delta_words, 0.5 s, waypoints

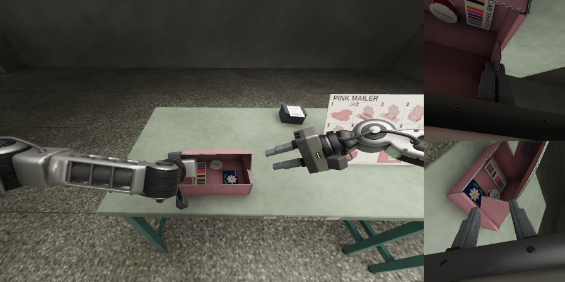R 182 332 276, -78 60 19, -53 -79 31, 42. L -99 393 313, -1 67 74, -100 4 -5, 2. Base. Head 0 43. Camera 527, 0 68 73, 100 0 0

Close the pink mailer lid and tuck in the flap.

R left 22 up 13 away 3 tipnear 21 ccw 2 tipleft 31 L right 0 tipaway 0 close 2 B500500500 E500499
